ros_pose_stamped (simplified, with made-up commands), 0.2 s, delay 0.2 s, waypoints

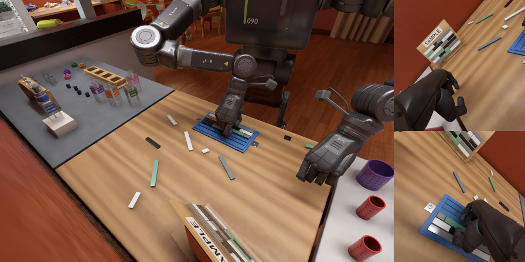R 301 -10 18, -19 6 -98, 96 -21 -20, 10, tips 17 29 107, 18 64 108, 7 44 74, -9 40 66, -21 39 59. L 427 235 48, 0 0 -100, -86 52 0, 10, tips 17 -29 107, 17 -65 108, 6 -43 74, -10 -40 66, -21 -40 59. Base. Camera 809 127 490, -64 -37 -67, -45 89 -6
right_pose: {position: {x: 0.3012, y: -0.0104, z: 0.0177}, orientation: {x: -0.776, y: -0.623, z: 0.056, w: 0.085}}
right_gripper: {position: 0.0096}
right_thumb: {thumb_x: 0.0172, thumb_y: 0.0294, thumb_z: 0.1066}
right_index: {index_x: 0.0175, index_y: 0.0645, index_z: 0.1084}
right_middle: {middle_x: 0.0066, middle_y: 0.0437, middle_z: 0.0738}
right_ring: {ring_x: -0.0095, ring_y: 0.0401, ring_z: 0.0656}
right_little: {little_x: -0.0212, little_y: 0.0388, little_z: 0.0590}
left_pose: {position: {x: 0.4273, y: 0.2354, z: 0.0477}, orientation: {x: 0.491, y: -0.871, z: -0.002, w: 0.000}}
left_gripper: {position: 0.0098}
left_thumb: {thumb_x: 0.0171, thumb_y: -0.0293, thumb_z: 0.1068}
left_index: {index_x: 0.0174, index_y: -0.0651, index_z: 0.1078}
left_middle: {middle_x: 0.0063, middle_y: -0.0432, middle_z: 0.0740}
left_ring: {ring_x: -0.0095, ring_y: -0.0402, ring_z: 0.0662}
left_little: {little_x: -0.0212, little_y: -0.0395, little_z: 0.0592}
base: {forward: 0.0000, left: 0.0000, turn_left: 0.000}

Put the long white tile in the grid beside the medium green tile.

right_pose: {position: {x: 0.3612, y: -0.0898, z: 0.0336}, orientation: {x: -0.883, y: -0.461, z: 0.033, w: 0.074}}
right_gripper: {position: 0.0101}
right_thumb: {thumb_x: 0.0173, thumb_y: 0.0290, thumb_z: 0.1067}
right_index: {index_x: 0.0175, index_y: 0.0646, index_z: 0.1084}
right_middle: {middle_x: 0.0065, middle_y: 0.0432, middle_z: 0.0738}
right_ring: {ring_x: -0.0095, ring_y: 0.0401, ring_z: 0.0653}
right_little: {little_x: -0.0209, little_y: 0.0388, little_z: 0.0584}
left_pose: {position: {x: 0.4272, y: 0.2362, z: 0.0472}, orientation: {x: 0.496, y: -0.869, z: -0.006, w: 0.000}}
left_gripper: {position: 0.0107}
left_thumb: {thumb_x: 0.0169, thumb_y: -0.0295, thumb_z: 0.1067}
left_index: {index_x: 0.0173, index_y: -0.0647, index_z: 0.1076}
left_middle: {middle_x: 0.0062, middle_y: -0.0433, middle_z: 0.0742}
left_ring: {ring_x: -0.0095, ring_y: -0.0403, ring_z: 0.0655}
left_little: {little_x: -0.0210, little_y: -0.0395, little_z: 0.0593}
base: {forward: -0.0007, left: -0.0005, turn_left: 0.000}
